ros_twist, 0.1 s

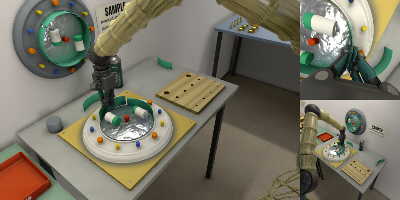R 851 -307 76, -1 0 -100, 83 -56 -1, 4. Base. Camera 577 495 691, 9 -80 -59, -100 -9 -3

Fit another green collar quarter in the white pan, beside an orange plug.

twist: {linear: {x: 0.006, y: -0.001, z: -0.047}, angular: {x: 0.00, y: 0.00, z: 0.00}}
gripper: {position: 0.000}
cmd_vel: {linear: {x: 0.000, y: 0.000}, angular: {z: 0.00}}
